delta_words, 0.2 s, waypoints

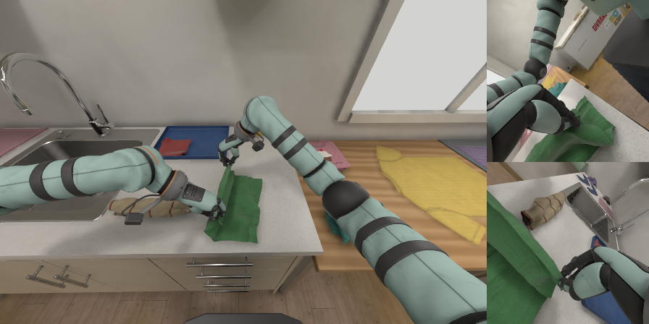R -42 372 392, 7 100 0, -99 7 13, 0, tips 15 41 101, 20 49 105, 4 39 102. L -71 371 199, 18 98 5, -98 18 13, 0, tips 10 -42 102, 17 -33 102, 4 -45 106. Base. Head 0 35. Camera 1364, 0 68 73, 100 0 0

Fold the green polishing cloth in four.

R right 13 down 11 near 2 tipaway 0t501519489i496479490m500497498 L right 13 down 10 near 2 tipaway 0t507476485i498512492m500514493 B500500500
